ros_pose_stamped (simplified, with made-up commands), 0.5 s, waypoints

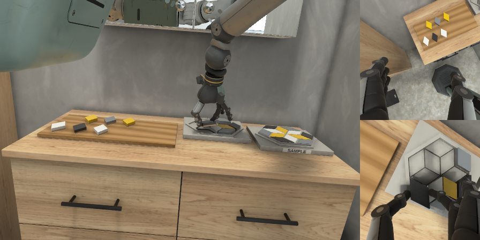R 631 -336 63, 31 1 -95, 47 -87 15, 36, tips 0 -29 145, 23 87 141, 0 25 146, -23 87 140. L 425 264 334, 41 -13 -90, -51 -85 -11, 126, tips 0 76 145, 23 -74 147, 0 -74 147, -23 -74 147. Base. Camera -208 -209 315, 96 -4 -29, -2 -100 7
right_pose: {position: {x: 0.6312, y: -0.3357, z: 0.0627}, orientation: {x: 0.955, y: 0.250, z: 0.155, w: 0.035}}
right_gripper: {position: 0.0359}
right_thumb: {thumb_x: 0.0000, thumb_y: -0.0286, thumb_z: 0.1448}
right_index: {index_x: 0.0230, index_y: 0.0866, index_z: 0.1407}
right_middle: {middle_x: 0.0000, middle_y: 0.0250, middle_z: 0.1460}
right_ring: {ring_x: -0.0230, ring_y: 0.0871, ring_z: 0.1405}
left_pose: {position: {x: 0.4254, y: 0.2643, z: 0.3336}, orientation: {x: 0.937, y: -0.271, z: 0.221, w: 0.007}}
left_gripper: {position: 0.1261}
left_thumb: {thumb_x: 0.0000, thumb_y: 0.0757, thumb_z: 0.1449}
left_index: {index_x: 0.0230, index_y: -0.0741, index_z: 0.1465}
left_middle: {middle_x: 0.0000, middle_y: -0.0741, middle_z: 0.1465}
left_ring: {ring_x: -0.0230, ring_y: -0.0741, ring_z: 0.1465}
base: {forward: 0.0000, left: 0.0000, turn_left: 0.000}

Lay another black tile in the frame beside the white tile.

right_pose: {position: {x: 0.6313, y: -0.3365, z: 0.0475}, orientation: {x: 0.955, y: 0.250, z: 0.157, w: 0.035}}
right_gripper: {position: 0.0208}
right_thumb: {thumb_x: 0.0000, thumb_y: -0.0242, thumb_z: 0.1438}
right_index: {index_x: 0.0230, index_y: 0.0881, index_z: 0.1400}
right_middle: {middle_x: 0.0000, middle_y: 0.0193, middle_z: 0.1447}
right_ring: {ring_x: -0.0230, ring_y: 0.0884, ring_z: 0.1398}
left_pose: {position: {x: 0.4255, y: 0.2642, z: 0.3335}, orientation: {x: 0.937, y: -0.271, z: 0.222, w: 0.008}}
base: {forward: 0.0000, left: -0.0001, turn_left: 0.000}
